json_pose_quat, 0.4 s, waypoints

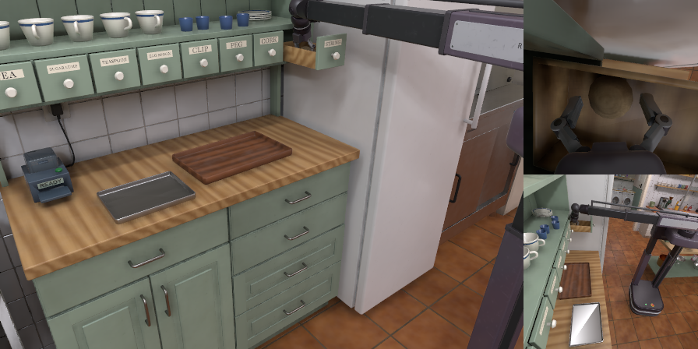R 67 -1080 351, -33 -30 -90, -42 90 -15, 70. Camera 870 401 672, -34 -82 -46, -92 38 -1
{"arm": {"position": [0.067, -1.080, 0.351], "rotation": [0.197, 0.193, -0.954, 0.117], "gripper": 0.070}}

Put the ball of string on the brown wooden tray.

{"arm": {"position": [0.065, -1.081, 0.349], "rotation": [0.187, 0.190, -0.958, 0.108], "gripper": 0.030}}
